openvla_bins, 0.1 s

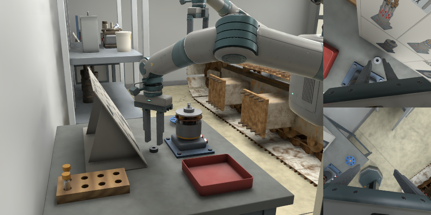R 176 -317 1476, 0 96 29, 60 -24 76, 128. L -28 114 1064, 1 96 29, -83 -16 54, 40. Base. Camera 470, -1 -95 -30

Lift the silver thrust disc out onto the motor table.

128 128 128 128 128 128 255 131 114 124 128 135 130 80 128 128 128
